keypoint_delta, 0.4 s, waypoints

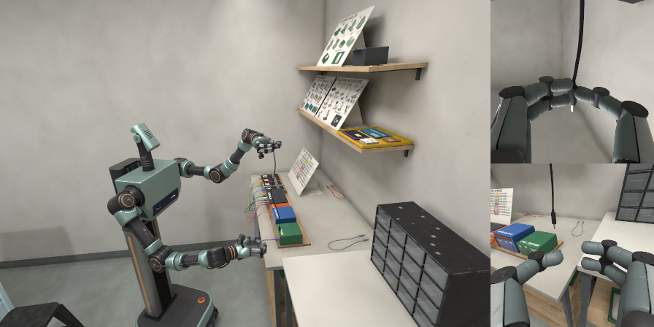R 24 777 981, 87 14 47, 48 0 -88, 21, tips 0 -20 129, 12 19 130, -12 18 131. L 94 328 1023, 40 0 -92, 92 0 40, 3, tips 0 12 130, 12 -7 130, -12 -9 131. Base. Camera 1800, -3 35 93, 100 8 0

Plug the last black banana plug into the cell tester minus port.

R500500500501501500501501500t500500500i500500500m500500500 L501501500496499498505499502t500489493i500508495m500510494 B500500500
